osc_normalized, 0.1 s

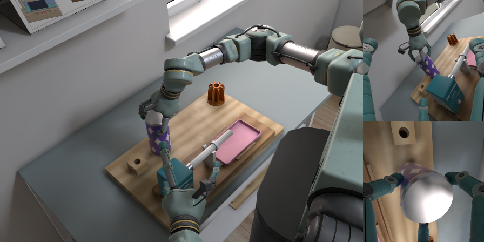R 598 -122 167, 36 7 -93, 60 -78 18, 72, tips 0 -43 146, 39 22 147, -38 22 146. L 390 83 302, 50 -87 -7, -87 -49 -5, 142, tips 0 82 147, 71 -41 147, -71 -41 147. Base. Camera 125 512 989, 36 -59 -72, -88 -47 -5

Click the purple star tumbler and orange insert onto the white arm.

[0.000, 0.000, 0.000, 0.000, 0.000, 0.000, 0.24, 0.000, 0.054, -0.032, -0.060, -0.033, -0.054, 0.059, -0.032, -0.057, 0.000, 0.000, 0.000, 0.000, 0.000, 0.000, -1.00, 0.000, 0.000, 0.000, 0.000, 0.000, 0.000, 0.000, 0.000, 0.000, 0.000, 0.000, 0.000]
